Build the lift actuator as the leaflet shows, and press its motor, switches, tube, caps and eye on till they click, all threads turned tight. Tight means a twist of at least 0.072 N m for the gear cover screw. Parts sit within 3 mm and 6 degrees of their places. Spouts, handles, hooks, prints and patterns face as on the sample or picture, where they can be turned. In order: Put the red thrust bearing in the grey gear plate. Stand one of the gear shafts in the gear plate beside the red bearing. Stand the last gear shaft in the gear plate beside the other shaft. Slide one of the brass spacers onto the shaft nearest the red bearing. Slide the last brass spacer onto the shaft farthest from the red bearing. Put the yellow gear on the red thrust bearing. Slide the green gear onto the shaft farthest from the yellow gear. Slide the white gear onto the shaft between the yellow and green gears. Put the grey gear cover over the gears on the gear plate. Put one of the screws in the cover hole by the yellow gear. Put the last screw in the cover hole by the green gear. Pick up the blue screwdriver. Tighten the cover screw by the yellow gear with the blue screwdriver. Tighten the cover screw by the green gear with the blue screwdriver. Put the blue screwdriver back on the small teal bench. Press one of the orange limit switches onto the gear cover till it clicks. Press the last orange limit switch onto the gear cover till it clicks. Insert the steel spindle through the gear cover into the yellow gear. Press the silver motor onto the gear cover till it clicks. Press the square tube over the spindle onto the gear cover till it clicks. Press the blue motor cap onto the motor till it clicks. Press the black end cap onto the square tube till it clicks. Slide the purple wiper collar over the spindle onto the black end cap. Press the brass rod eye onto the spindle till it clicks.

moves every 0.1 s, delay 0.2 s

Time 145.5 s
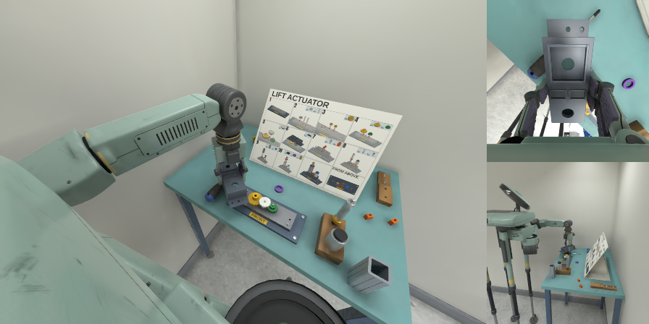C543 R491595339499600501593500537059e429542274

R538496465499470500500e506499515
R532498470499475500500e506501516
R521504482499484499500e504503512
R511510491500491499500e501503506
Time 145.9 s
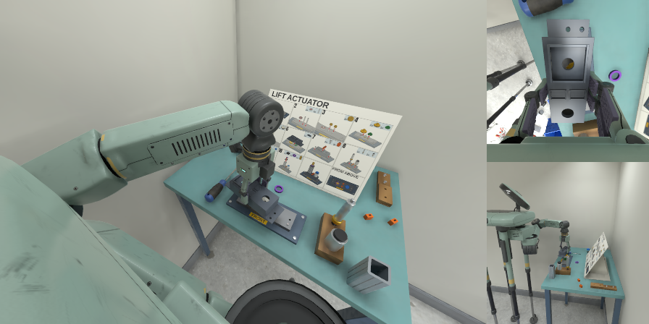C543 R508594324499600501567500575059e430542278

R504509497
R501503499
hold
hold
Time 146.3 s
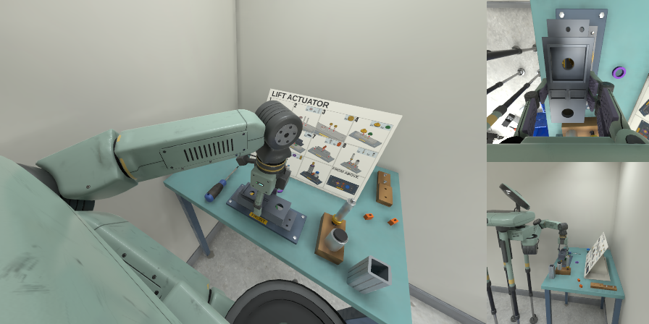C543 R514596319499600501554500584059e432542281

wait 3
R504499507
R508500513
R508504514
R506509511500500500500
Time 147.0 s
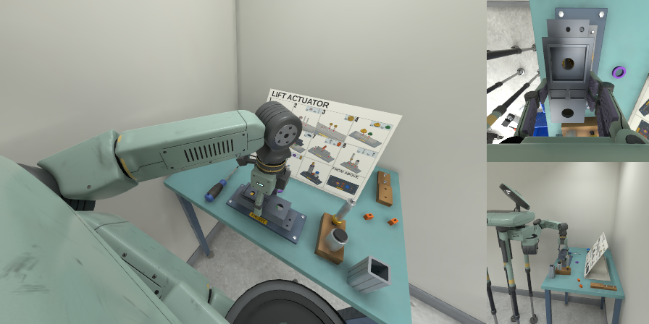C543 R514596320500600501554500584059e432542282

R503512506
R502513502
R500509500
hold
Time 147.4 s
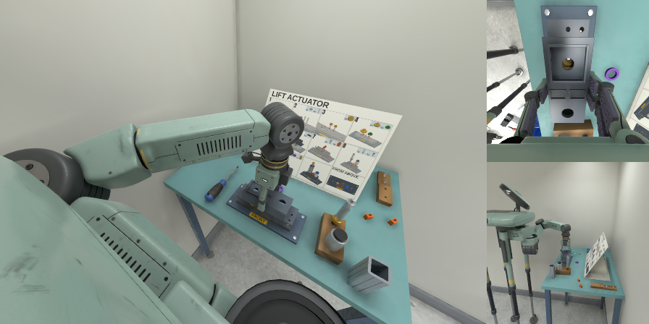C543 R517600324500600500554500584059e434542287

hold
hold
R500500500
R501501500
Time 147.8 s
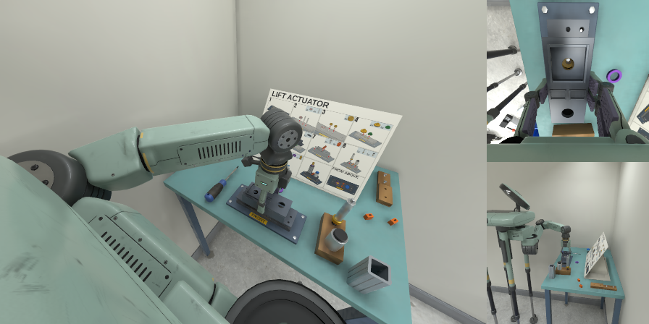C543 R517602324500600500554500584059e434543287

R501503500
R500503500
R500503500
R500504499
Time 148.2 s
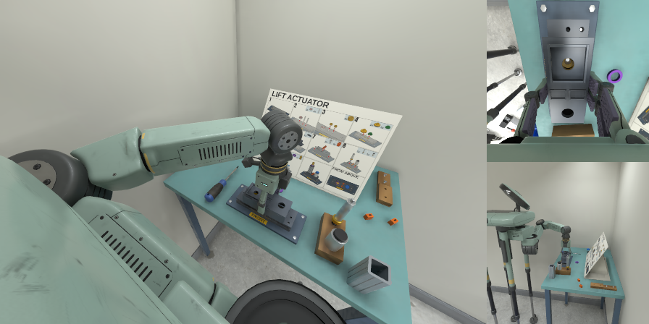C543 R517604324500600500554500584059e434543288

R500504499
R500504500
R500503500
hold
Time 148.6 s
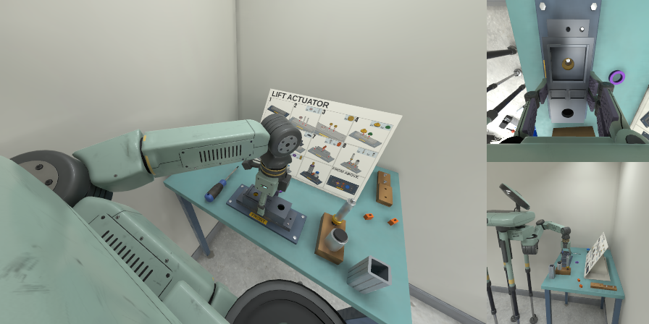C543 R517605324500600500554500584059e434544288

R500499500
hold
R500499500500500500500
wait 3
R500500500500500500510
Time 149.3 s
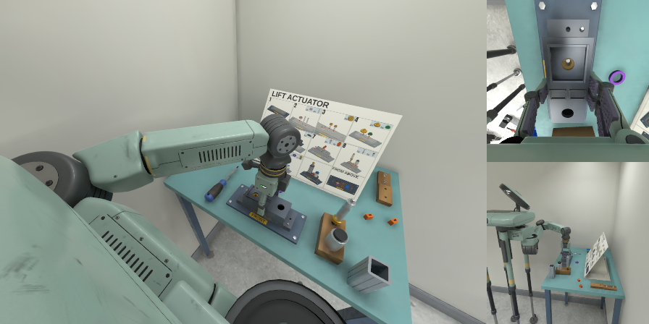C543 R517605324500600500554500584059e434544288

R500500500500500500507
hold
hold
hold
hold
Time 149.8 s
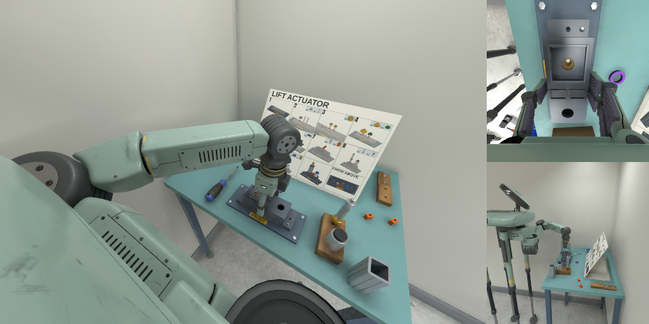C543 R517606324500600500554500584067e434544288

R500488500
R501474500e503493499
R507459500e506498509
R515455500500502500500e513496518
R531464501499508500500
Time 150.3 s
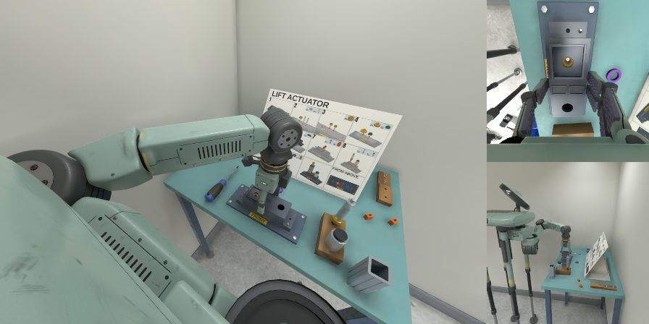C543 R517600324500600500554500584066e434542287

R547478501499514500500e536492544
R557490500500517500500e544501553
R559497500500516500500e548501549
R559499500500516500500
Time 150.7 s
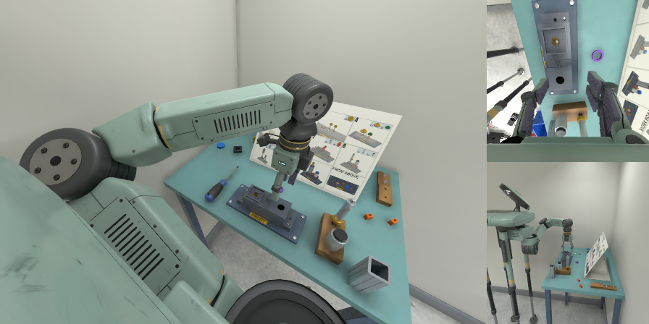C543 R529586324500600500562500578066e444540299

R559499501500516500500
R558499501500515499500
R559499501500515499500
R559499501501516499500
